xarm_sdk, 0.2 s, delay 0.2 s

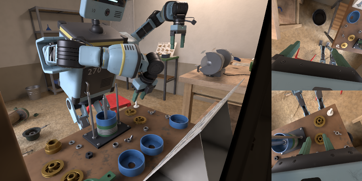R 467 -46 131, -49 7 -87, 15 99 -1, 40. L 455 335 350, 0 0 -100, 0 -100 0, 110. Base. Camera 935 -555 422, -65 68 -34, 73 68 -2
right.set_servo_cartesian([467.1, -45.7, 131.2, -179.6, -29.4, 171.5])
right.set_gripper_position(310)
left.set_servo_cartesian([455.2, 335.0, 349.5, -180.0, -0.1, 0.0])
left.set_gripper_position(850)
base.move(0.0, 0.0, 0.0)

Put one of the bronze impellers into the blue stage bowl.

right.set_servo_cartesian([469.2, -39.5, 61.4, -180.0, -29.1, 170.2])
left.set_servo_cartesian([455.2, 334.9, 349.3, -180.0, 0.0, 0.0])
base.move(-0.2, -0.1, 0.0)
